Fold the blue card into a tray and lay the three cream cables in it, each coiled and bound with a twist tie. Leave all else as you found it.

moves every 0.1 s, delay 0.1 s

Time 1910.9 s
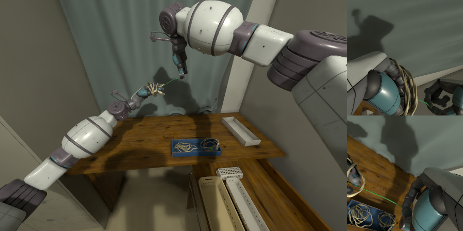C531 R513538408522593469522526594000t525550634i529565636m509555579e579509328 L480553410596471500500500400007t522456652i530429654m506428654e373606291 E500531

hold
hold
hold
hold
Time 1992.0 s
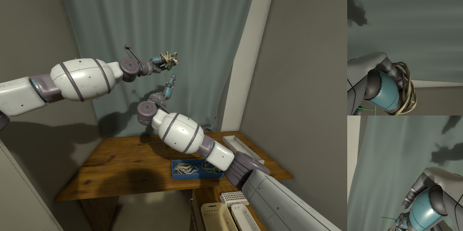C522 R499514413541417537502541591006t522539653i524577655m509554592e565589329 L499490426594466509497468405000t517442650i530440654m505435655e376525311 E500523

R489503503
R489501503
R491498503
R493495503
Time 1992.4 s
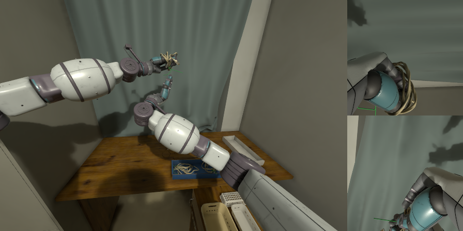C522 R495516414541416537502541591006t521539654i524577655m509554593e561589329 L499491426594466509497468405000t517442650i530440654m505435655e376525311 E500523

R494494504
R495491504
R496490504e496490503
R497488504
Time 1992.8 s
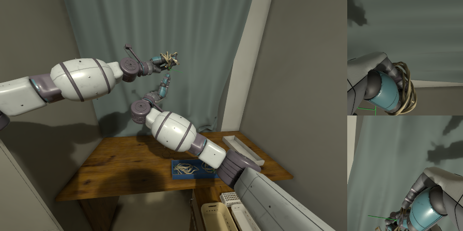C522 R492513416541416537502541591006t521539654i524577655m509554593e557587330 L499490426594466509497468405000t517442650i530440654m505435655e376525311 E500523

R498487504
R499491503
hold
hold
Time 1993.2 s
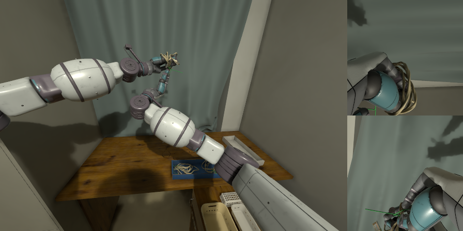C522 R491508418541416537502541591006t521539654i524577655m509554593e556584331 L499491426594466509497468405000t517442650i530440654m505435655e376525311 E500523

Rt500502499
Rt500506499i500497500
Rt500506500i500496501
Rt500504500i500496500
Rt500503500i501495500
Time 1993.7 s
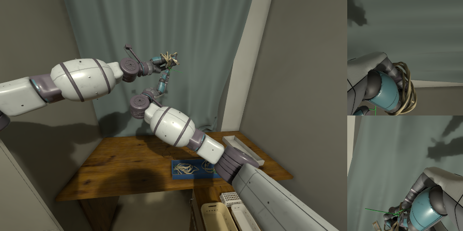C522 R491508418541417537502541591001t522544653i524575655m509554593e556584331 L499491426594466509497468405000t517442650i530440654m505435655e376525311 E500523

Rt500504500i501493500
Ri501495500
Rt500504500i501494500
Rt500501500
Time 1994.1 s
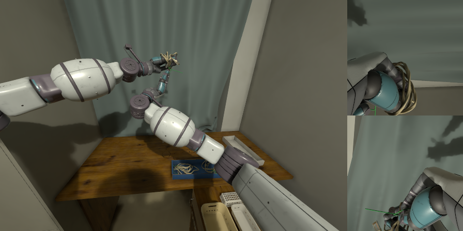C522 R491508418541417537502541591000t522548653i525569656m509554593e556584331 L499491426594466509497468405000t517442650i530440654m505435655e376525311 E500523

Rt500505498i501493498m500500499
Rt501513496i502486495m500500496
Rt502519493i503480492
Rt502519493m500500496
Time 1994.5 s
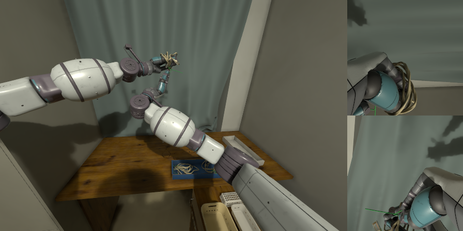C522 R491508418541417537502541591000t522549653i525565655m509554591e556584331 L499491426594466509497468405000t517442650i530440654m505435655e376525311 E500523

Rm500500496
Rm500500496
Rm500500496
Rm500500496
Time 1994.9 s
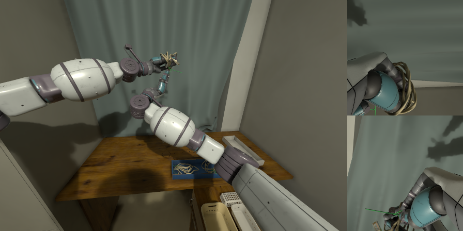C522 R491508418541417537502541591000t521551653i525564655m509554586e556584331 L499491426594466509497468405000t517442650i530440654m505435655e376525311 E500523

Rm500500496
Rm500500496
R502502499m500501497
R505504498m500501498
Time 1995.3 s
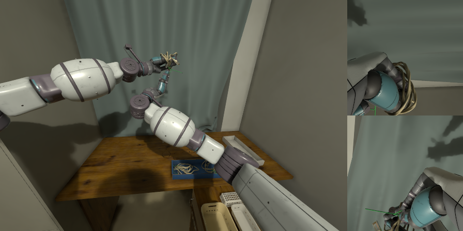C522 R491508418541417537502541591000t521551653i525564655m509554581e556584331 L499491426594466509497468405000t517442650i530440654m505435655e376525311 E500523

R507506498
R508505498m500501499
R508504498e509501499
R508503497
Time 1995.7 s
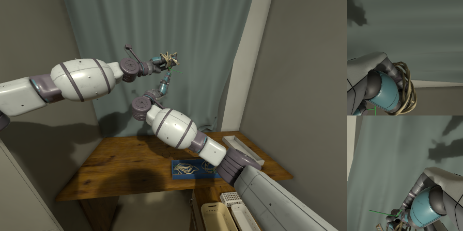C522 R493510417541417537502541591000t521551653i525564655m509556579e558586330 L499491426594466509497468405000t517442650i530440654m505435655e376525311 E500523

R508501497
R509501498
R509499498
R509498498
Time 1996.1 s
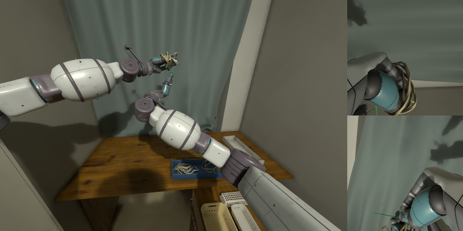C522 R496511416541417537502541591000t521551653i525564655m509556578e562587330 L499491426594466509497468405000t517442650i530440654m505435655e376525311 E500523

R508496498
R507495498
R506494498e507495501
R506494499
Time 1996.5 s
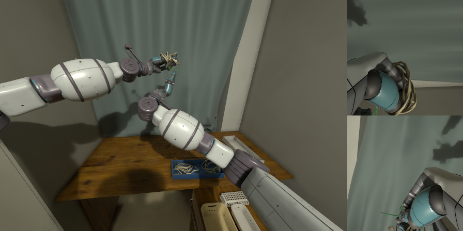C522 R500510415541417537502541591000t521551653i525564655m509556578e565587329 L499491426594466509497468405000t517442650i530440654m505435655e376525311 E500523

R506493500
R505492501
R503493500
R501497500
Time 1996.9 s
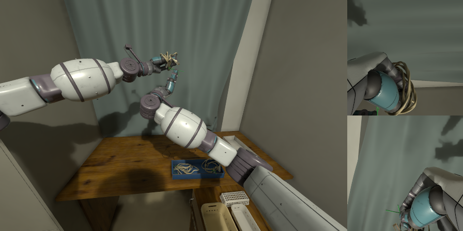C522 R502507415541417537502541591000t521551653i525564655m509556578e567585330 L499491426594466509497468405000t517442650i530440654m505435655e376525311 E500523

hold
hold
R499501500
R498503499t502514495i502486494m500499502
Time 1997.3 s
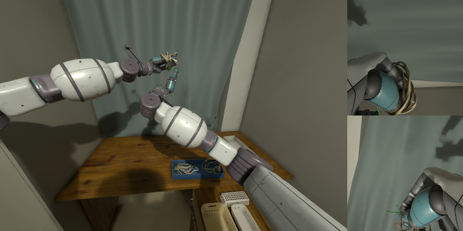C522 R503506415541417537502541591000t521551653i525564655m509556578e567585330 L499491426594466509497468405000t517442650i530440654m505435655e376525311 E500523

R498504499t501502498i500498498m500499507
R498504499t500491500i498512501m500498512
R498504499t500489501i498512500m500501509
R498504499m500500507
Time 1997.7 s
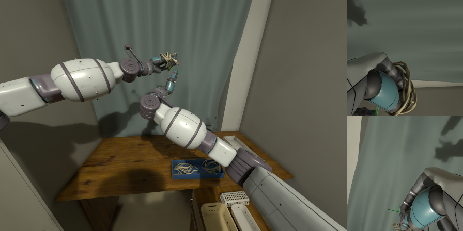C522 R502507415541417537502541591000t521549652i525567655m509555585e566586330 L499491426594466509497468405000t517442650i530440654m505435655e376525311 E500523

R498504500m500500504
R498504500m500500502
R498504499m500500501
R498504499e501499501
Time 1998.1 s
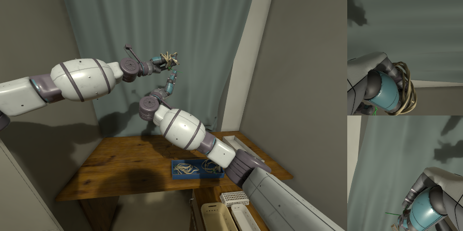C522 R501509414541417537502541591006t521540653i524577655m509555592e566587329 L499491426594466509497468405000t517442650i530440654m505435655e376525311 E500523

hold
hold
hold
hold
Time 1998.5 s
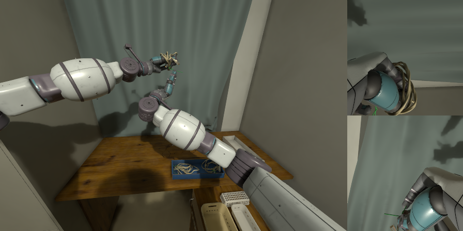C522 R501510414541417537502541591006t521539654i523577655m509555593e566587329 L499490426594466509497468405000t517442650i530440654m505435655e376525311 E500523

hold
R498497502t500502500i500499500 Lt507486495i499512495m502508496
R497494503t500504499i500498499 Lt509474488i498520490m502512494
R496493504t501510498i501492498m500500498 Lt509471486i498522489m502513493
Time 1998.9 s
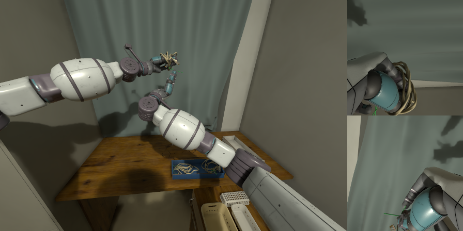C522 R500509414541417537502541591005t521540654i524576655m509555593e566587330 L499490426594466509497468405000t517442650i530440654m506435655e376525311 E500523

R496493504t500502500i500499500m499500500 Lt509471485
R497493504t501505498i501496499m500500499
R497493504t500495501i500503501m500500501 Li498522488m500514492
hold
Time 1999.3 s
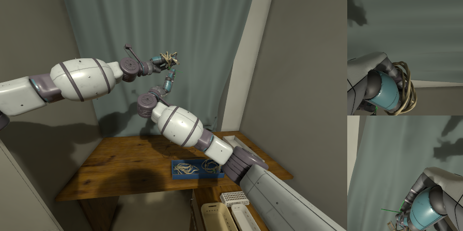C522 R499506416541416537502541591000t522546652i524572654m508555592e563585330 L499490426594466509497468405000t517441650i530440654m507434655e376525311 E500523

Ri499503501
Lm503513493
hold
hold
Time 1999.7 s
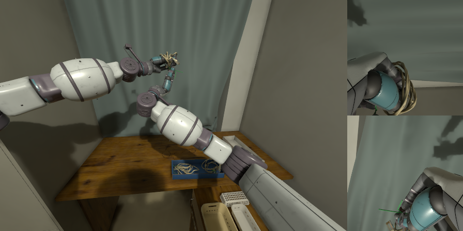C522 R498506417541417537502541591003t522542653i524575655m509555592e562584331 L499490426594466509497468405000t516441650i530441653m505435654e376525311 E500523

hold
hold
hold
Rt500501500i500501500
Rt500504500i500498500
